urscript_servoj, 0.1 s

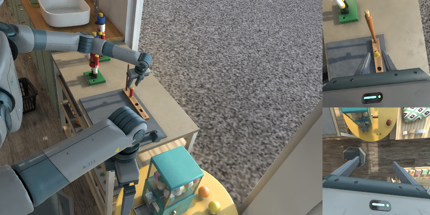R joints 4 115 8 117 118 -88 27, 408 -496 482, 0 0 -100, 0 -100 0, 128. L joints 66 32 -71 66 53 -101 133, 708 379 129, -7 37 -93, 98 21 0, 45. Torso joints 895. Base. Camera 284 -872 1168, 35 66 -67, 93 -33 16
servoj([0.0621, 2.0118, 0.1315, 2.0424, 2.0509, -1.5357, 0.4792]) # right
rq_move(0) # right
servoj([1.1474, 0.5505, -1.2443, 1.1571, 0.9246, -1.7704, 2.3180]) # left
rq_move(166) # left
set_torso([0.895])
set_base([0.000, 0.000, 0.0000])

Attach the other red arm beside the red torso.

servoj([1.1476, 0.5491, -1.2444, 1.1500, 0.9237, -1.7669, 2.3138]) # left
set_base([0.000, 0.000, -0.0004])
